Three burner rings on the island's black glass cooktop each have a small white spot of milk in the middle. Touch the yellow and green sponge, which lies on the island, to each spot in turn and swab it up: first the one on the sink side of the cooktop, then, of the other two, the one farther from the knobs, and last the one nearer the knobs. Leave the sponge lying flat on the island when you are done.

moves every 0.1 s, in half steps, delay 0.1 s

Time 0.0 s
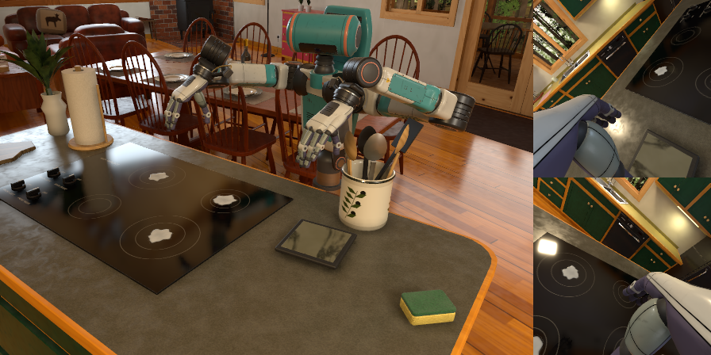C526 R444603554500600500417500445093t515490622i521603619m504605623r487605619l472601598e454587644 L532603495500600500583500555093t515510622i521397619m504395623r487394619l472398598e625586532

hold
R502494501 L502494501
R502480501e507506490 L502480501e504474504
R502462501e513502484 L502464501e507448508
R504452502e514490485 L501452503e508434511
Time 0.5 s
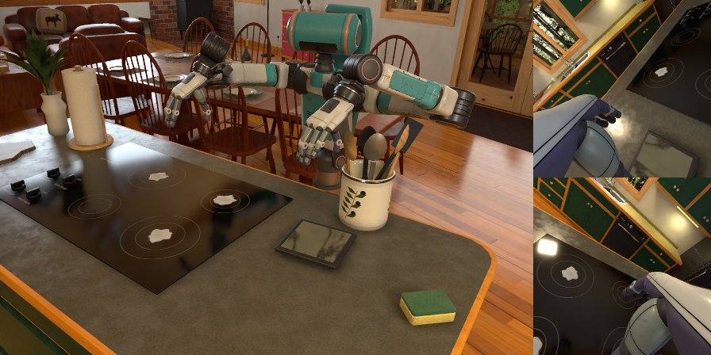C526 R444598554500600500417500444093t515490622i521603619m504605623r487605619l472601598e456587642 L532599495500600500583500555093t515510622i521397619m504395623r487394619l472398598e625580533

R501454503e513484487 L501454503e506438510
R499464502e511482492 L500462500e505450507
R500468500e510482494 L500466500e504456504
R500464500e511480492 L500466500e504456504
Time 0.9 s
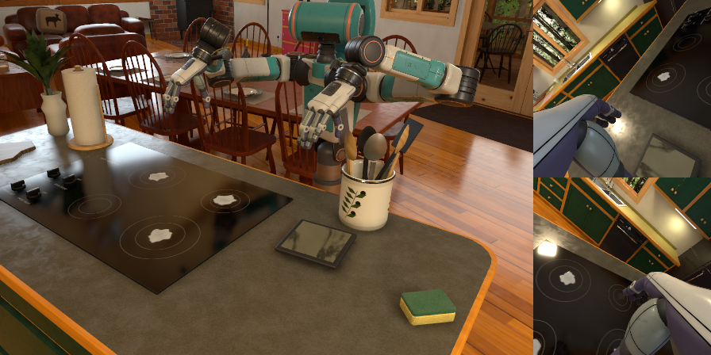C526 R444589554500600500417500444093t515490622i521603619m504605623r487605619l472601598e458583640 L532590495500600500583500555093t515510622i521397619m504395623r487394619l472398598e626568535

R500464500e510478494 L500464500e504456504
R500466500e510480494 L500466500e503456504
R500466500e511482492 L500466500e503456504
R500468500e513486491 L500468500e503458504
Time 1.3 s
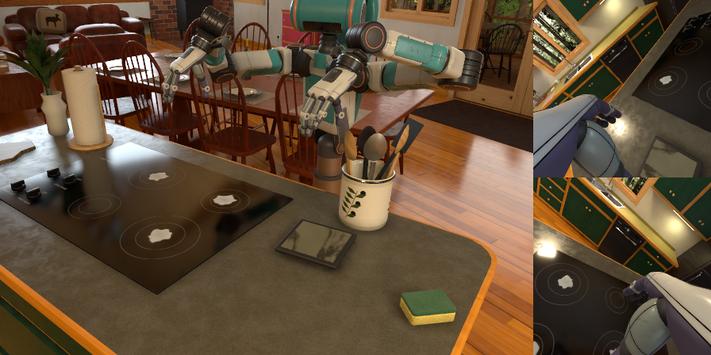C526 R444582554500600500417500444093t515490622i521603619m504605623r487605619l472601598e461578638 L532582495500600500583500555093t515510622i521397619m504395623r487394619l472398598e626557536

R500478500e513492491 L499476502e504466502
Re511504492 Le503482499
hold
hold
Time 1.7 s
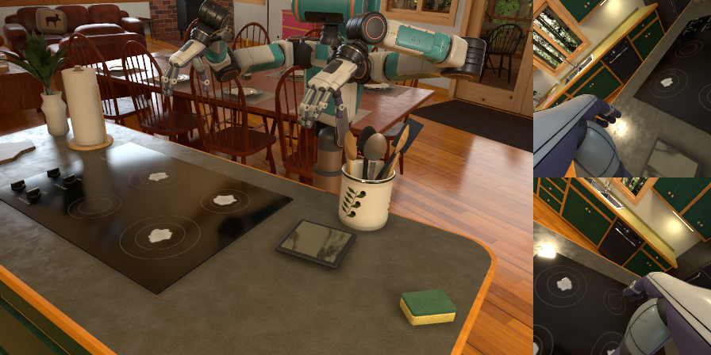C526 R444579554500600500417500444093t515490622i521603619m504605623r487605619l472601598e463578636 L532579495500600500583500555093t515510622i521397619m504395623r487394619l472398598e627553536

hold
hold
R495496511498498499500 L507504486502496501500t500498500i500502501m500502500r500502500l500501501
R487496516494498499500e483506525 L511514470505490503500t500495500i500504501m500505500r500505500l500503502
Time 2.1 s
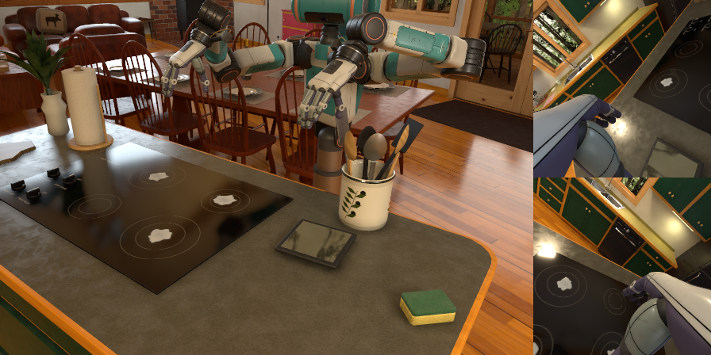C526 R443579555500600500417500444093t515490622i521603619m504605623r487605619l472601598e463578637 L533580494500600501583500556093t515509622i521397619m504395623r487395619l472399599e627553536

R484500519492498498500e477504531 L514526455509484505500i500504501r500505500
R485500521493496496500e477502531 L519532445511480505500t500496500i500503501m500505500r500505500l500503502
R483502520493496496500e477504536 L525544432514476507500t500497500i500501500
R482502522493496496500e476498539 L528552422515474510500
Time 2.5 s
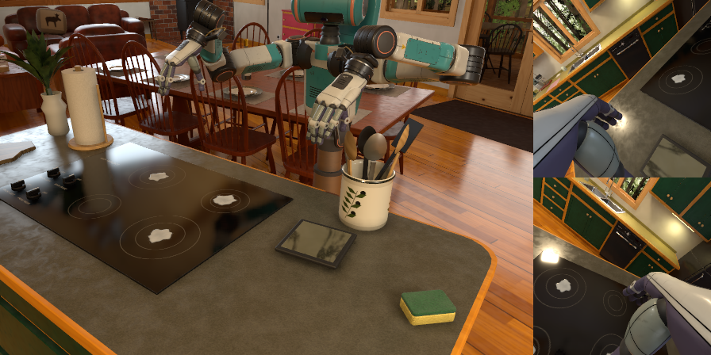C526 R440579559502600494419498442093t515490622i521603619m504605623r487605619l472601598e457579644 L537587482495599509573498568088t515504622i521401620m504401623r488401620l472402601e626558534

R480502526491494495500e474500547 L531554417514472512500t500499500i500499500
R477502527491494495500e476500548 L533556418512470513500t500494500i500502500m500502500
R477504528491494495500e480508544 L535560421509470513500t499500500m500501500
R478502529489494495500e484516537 L538564425507470517500t500501500m500499500
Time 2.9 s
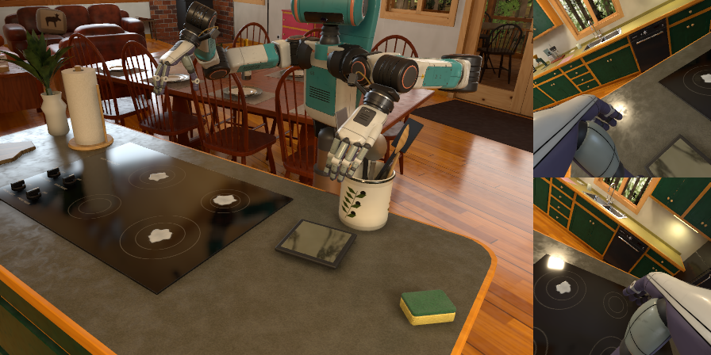C526 R435580564506599488421497439093t515490622i521603619m504605623r487605619l472601598e452580654 L544600464482597517557496582083t515500622i521402621m504403623r488402620l472403601e625562533

R479502528489494495500e486520536 L542566430503470520500m500499500
R476504530491494495500 L542570436501472521500
R476502530491496495500 L542572439497472519500
R477502528491496495500 L548572441495472518500e507580508
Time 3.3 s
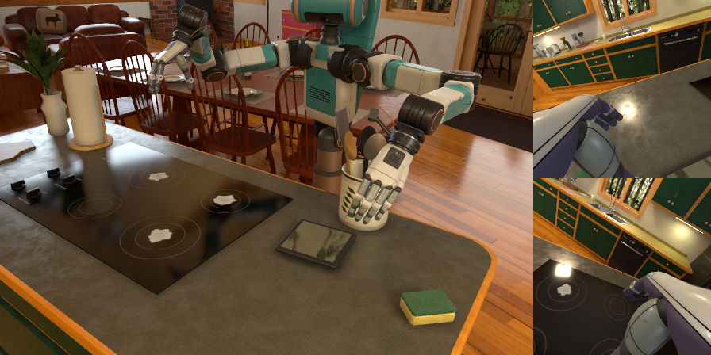C526 R430581570510598480424495436093t515490622i521603619m504605623r487605619l472601598e449584663 L553616449464592512537502593086t515503622i521403620m504402623r488402620l472403601e626576533

R480500526491494495500 L555568445494470517500e508572511
R481502524491496495500 L563564447494468512500
R482500522493496496500 L570558450495468509500
R484500519493496496500 L575552453496466507500
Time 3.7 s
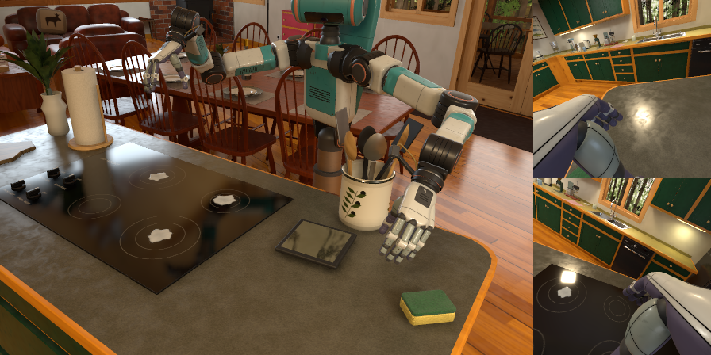C526 R425581575514596475426493433093t515490622i521603619m504605623r487605619l472601598e448588669 L566630436453588499514508599086t515503622i521403620m504402623r488402620l472403601e628590535

R485500517493496496500 L575550457496468504500
R486500518495496497500 L568544463496470503500
R488498519495498497500 L558534469497474501500
R490498515496498498500 L547524474497480501500
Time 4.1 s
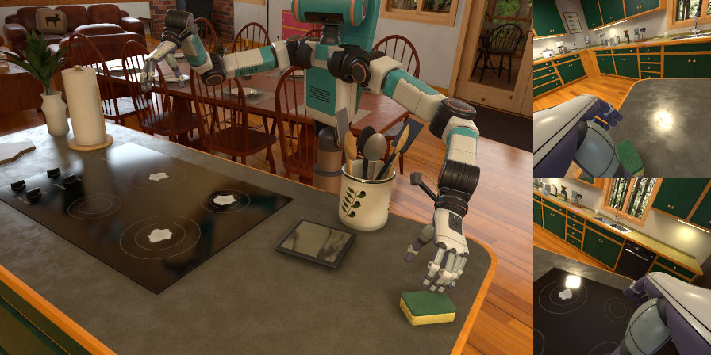C526 R422581579517594471427492432093t515490622i521603619m504605623r487605619l472601598e447590673 L581640427452587486491511599086t515503622i521403620m504402623r488402620l472403601e627594536

R494498508 L527514487500488500500
R499500502498500499500
R500500500 L502498501
R503498504 L503498504498500499500
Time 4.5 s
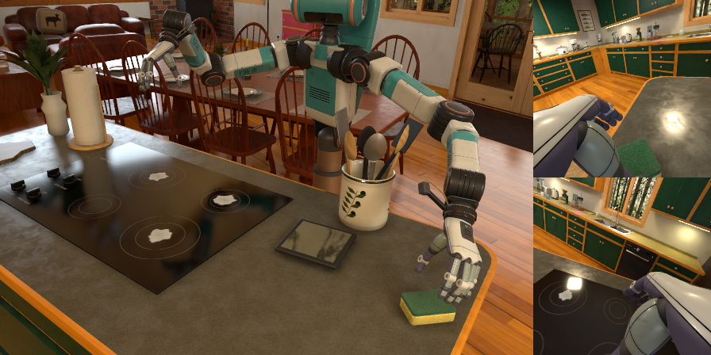C526 R421582580518594470428492431093t515490622i521603619m504605623r487605619l472601598e448590674 L585642426453587484486511598086t515503622i521403620m504402623r488402620l472403601e627595536

hold
L498500499
hold
R500498500
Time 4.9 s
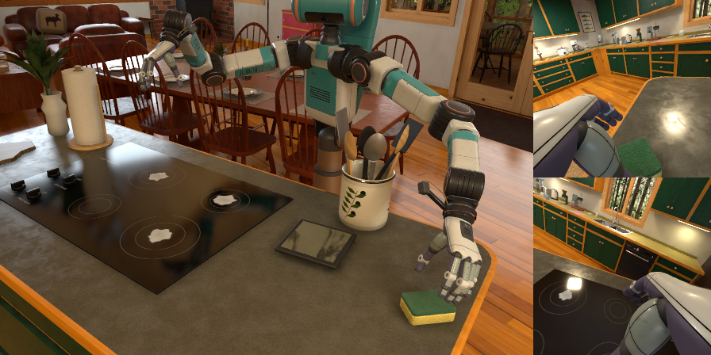C526 R421582580518594470428492431093t515490622i521603619m504605623r487605619l472601598e448590674 L585642426453587483486511598086t515503622i521403620m504402623r488402620l472403601e627595536

L502498501
hold
R503498504
hold
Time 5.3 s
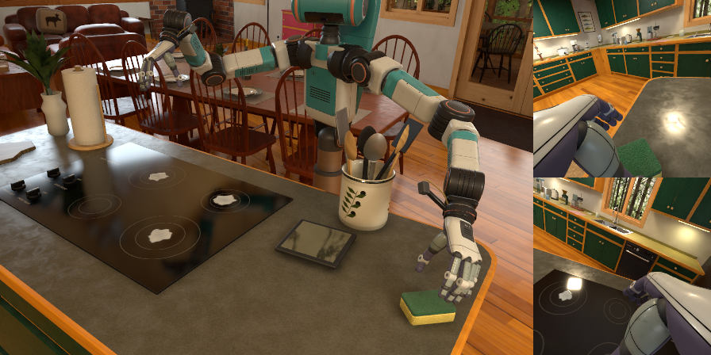C526 R421581580518594470428491431093t515490622i521603619m504605623r487605619l472601598e447590674 L585642425453587483486511598086t515503622i521403620m504402623r488402620l472403601e627595536

hold
hold
hold
hold
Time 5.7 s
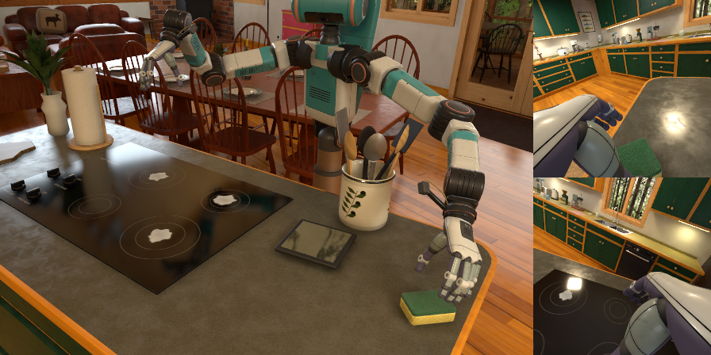C526 R421581580518594469428491431093t515490622i521603619m504605623r487605619l472601598e447590674 L585642426453587483486511598086t515503622i521403620m504402623r488402620l472403601e627595536

hold
hold
hold
hold
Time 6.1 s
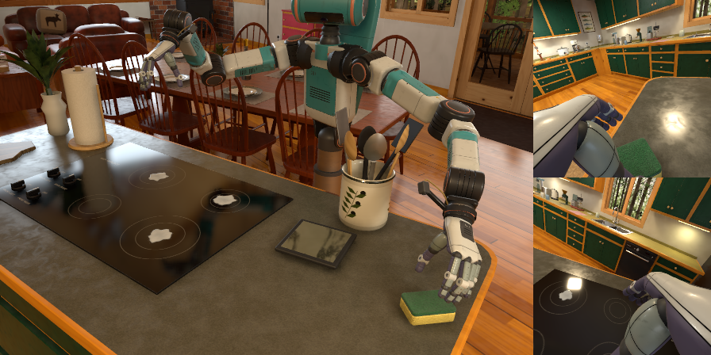C526 R421581580518594469428491431093t515490622i521603619m504605623r487605619l472601598e447590674 L585642426453587483486511598086t515503622i521403620m504402623r488402620l472403601e627595536

hold
hold
hold
hold
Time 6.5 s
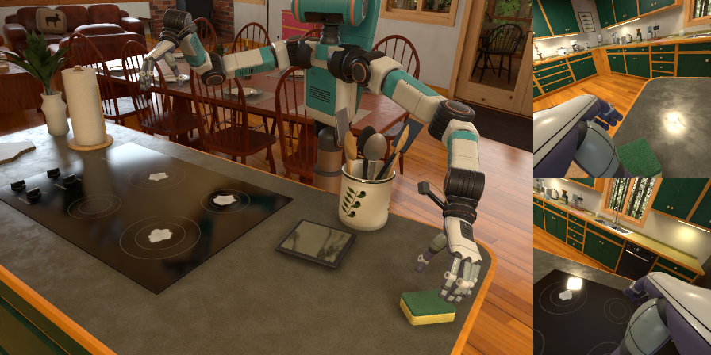C526 R422581580518594469428491431093t515490622i521603619m504605623r487605619l472601598e447590674 L585642426453587483486511598086t515503622i521403620m504402623r488402620l472403601e627595536

hold
hold
hold
hold
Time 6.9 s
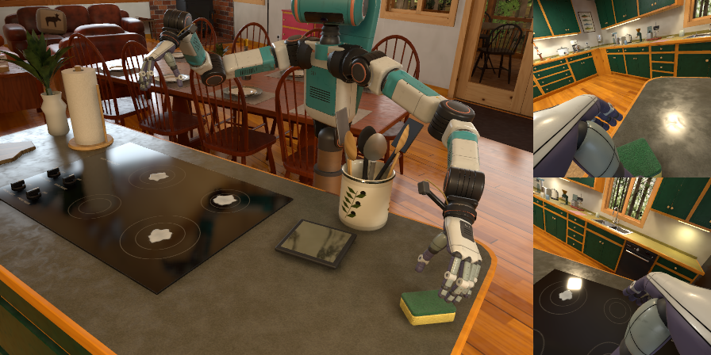C526 R422581580518594469428491431093t515490622i521603619m504605623r487605619l472601598e447590674 L585642426453587483486511598086t515503622i521403620m504402623r488402620l472403601e627595536

hold
hold
hold
hold
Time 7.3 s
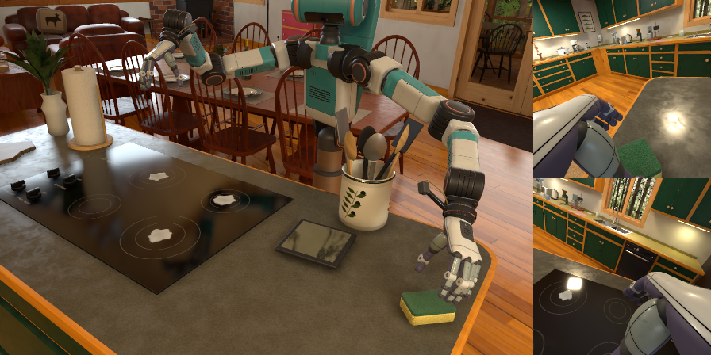C526 R422581580518594469428491431093t515490622i521603619m504605623r487605619l472601598e447590674 L585642426453587483486511598086t515503622i521403620m504402623r488402620l472403601e627595536

hold
hold
hold
hold
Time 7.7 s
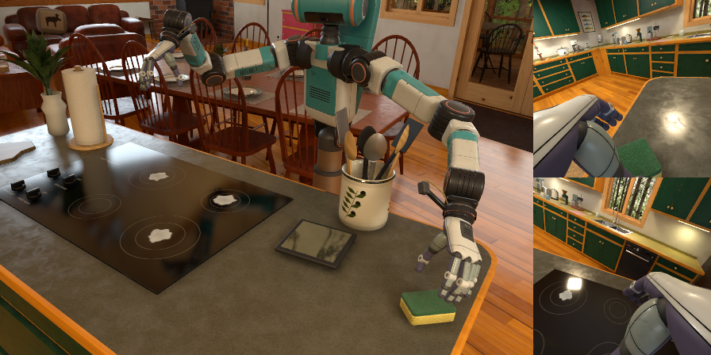C526 R422581580518594469428491431093t515490622i521603619m504605623r487605619l472601598e447590674 L585642426453587483486511598086t515503622i521403620m504402623r488402620l472403601e627595536

hold
hold
L499522497
L498544495
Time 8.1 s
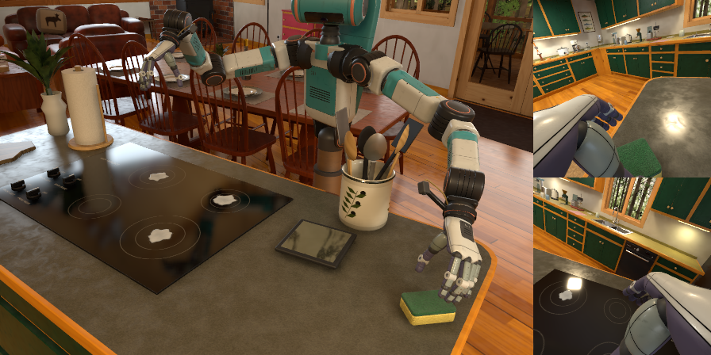C526 R422581580518594469428491431093t515490622i521603619m504605623r487605619l472601598e447590674 L585644425453587483486511598086t515503622i521403620m504402623r488402620l472403601e626596536

L498552495
L499552497
L498544499
L497532501
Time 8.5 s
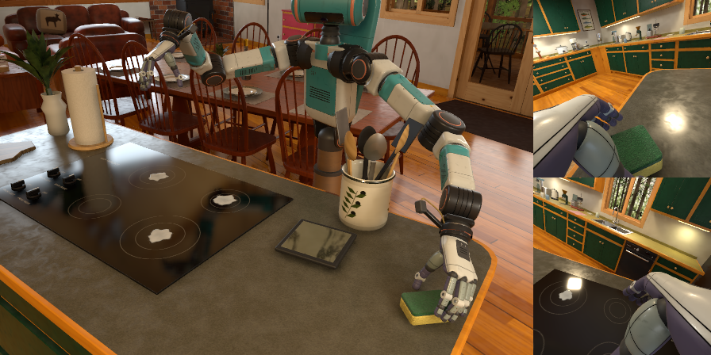C526 R422581580518594469428491431093t515490622i521603619m504605623r487605619l472601598e447590674 L584655424453587484486511598086t515503622i521403620m504402623r488402620l472403601e620604536

L500516500
L502504501
hold
L502498501500502500500
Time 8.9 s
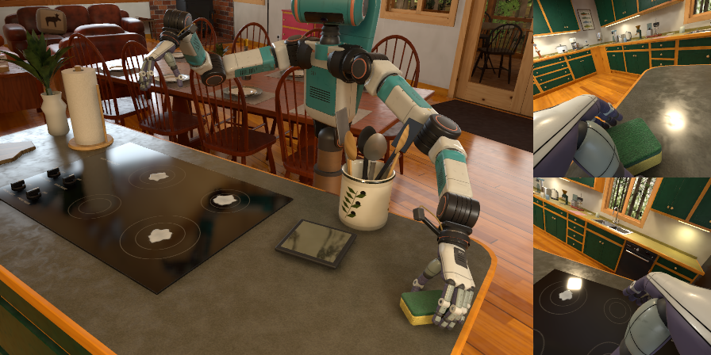C526 R422581580518594469428491431093t515490622i521603619m504605623r487605619l472601598e447590674 L584658425453587483486511598086t515503622i521403620m504402623r488402620l472403601e619605536

hold
hold
hold
hold
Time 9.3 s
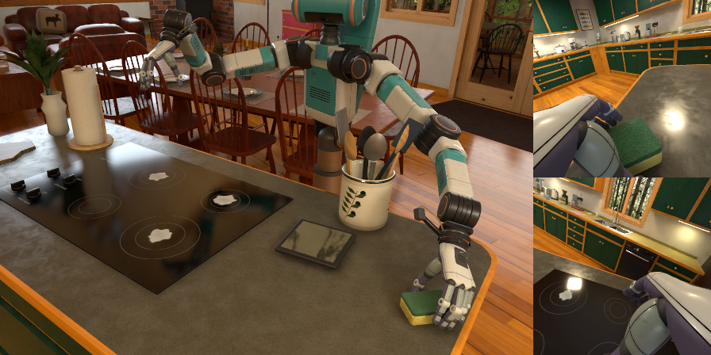C526 R422581580518594469428491431093t515490622i521603619m504605623r487605619l472601598e447590674 L584658425453587484487511599086t515503622i521403620m504402623r488402620l472403601e619605536

hold
L502496501
hold
hold
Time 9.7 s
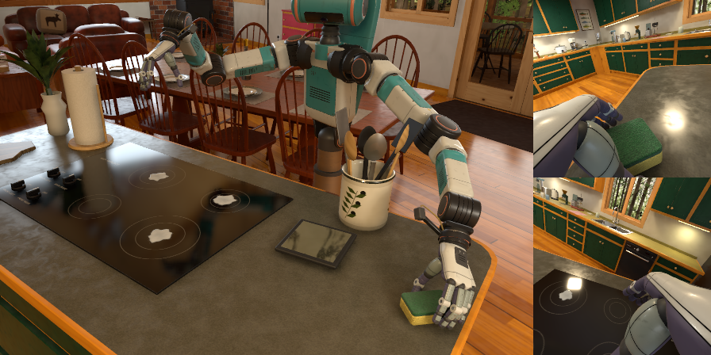C526 R422581580518594469428491431093t515490622i521603619m504605623r487605619l472601598e447590674 L585657425453587484487511599086t515503622i521403620m504402623r488402620l472403601e619605536

hold
hold
hold
hold
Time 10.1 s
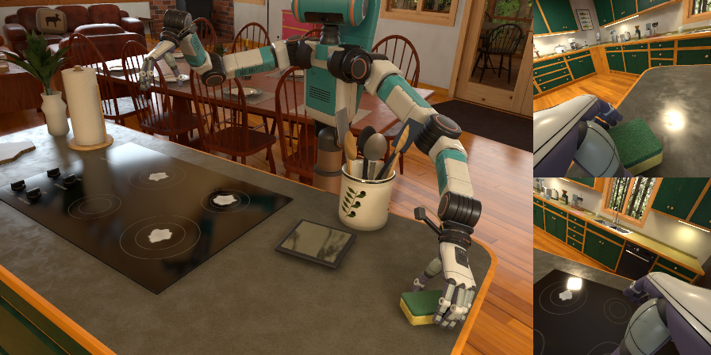C526 R422581580518594469428491431093t515490622i521603619m504605623r487605619l472601598e447590674 L585657425453587484487511599086t515503622i521403620m504402623r488402620l472403601e619605536

hold
hold
hold
hold
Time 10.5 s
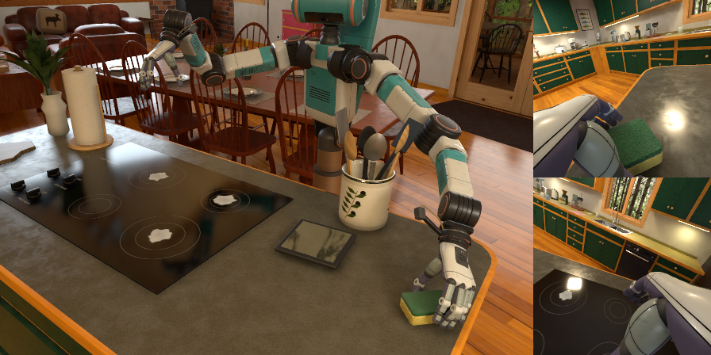C526 R422581580518594469428491431093t515490622i521603619m504605623r487605619l472601598e447590674 L585657425453587484487511599086t515503622i521403620m504402623r488402620l472403601e619605536

hold
Lt500499500i500515503m500501500r500501500l500501500
Lt500496500i500517503m500505500r500504500l500504502
Lt500492500i500514502m500508500r500508500l501506503
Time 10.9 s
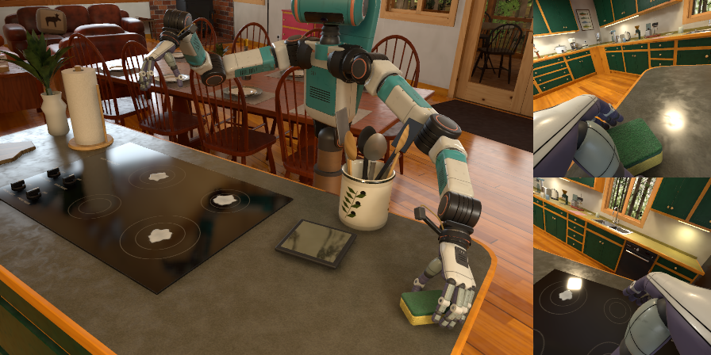C526 R422581580518594469428491431093t515490622i521603619m504605623r487605619l472601598e447590674 L585657425453587484487511599079t515502622i521414623m504403623r488403620l472404601e619605536

Lt500490500i500505500m500511500r500510500
Lt500489500m500511500r500511500l501506502
Lt500490500i500501500m500510500r500510500l500507502
Lt500492500m500505500r500504500l500508503
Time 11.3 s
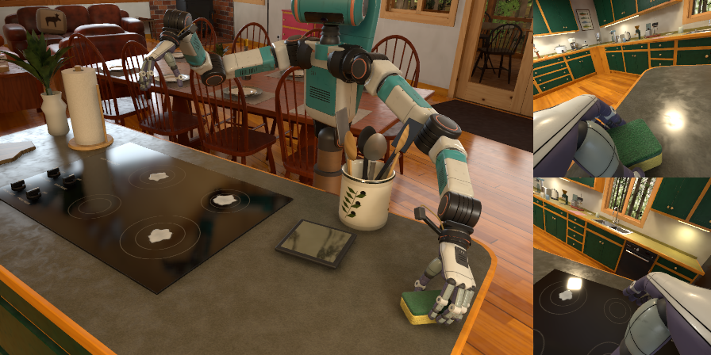C526 R422581580518594469428491431093t515490622i521603619m504605623r487605619l472601598e447590674 L585657425453587484487511599060t515492622i521418623m504416623r488416620l473412604e619605536

Lt500495500i500503500m500501500r500504500l500507502
Lt501482497i500513499m500506499r500506500l500507502
Lt502466492i499522497m500511498r500507500l500506501
L500498500t503461488i499525496m500514497r500508500l500506501
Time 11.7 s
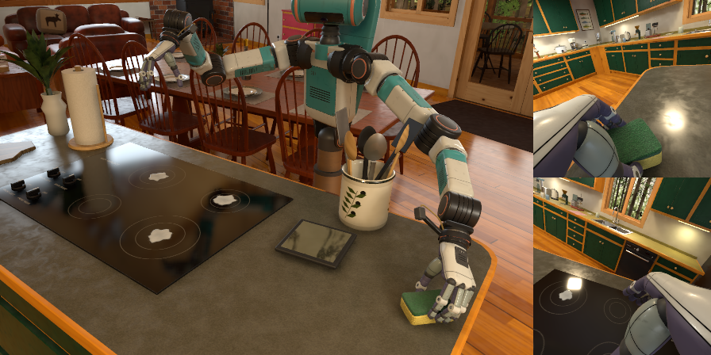C526 R422581580518594469428491431093t515490622i521603619m504605623r487605619l472601598e447590674 L585657425453587484487511599044t516481621i521425623m504421622r488420620l472420607e619605536

L500484500t502472491i499519496m500512498r500508500l500507501
L500464500t500488496i500511498m500507499r500508500l501507501
L502444501t499496499i500509499m500506500r500509499l501507501
L501438503t498499500i500507499m500504500r500509499l501508500
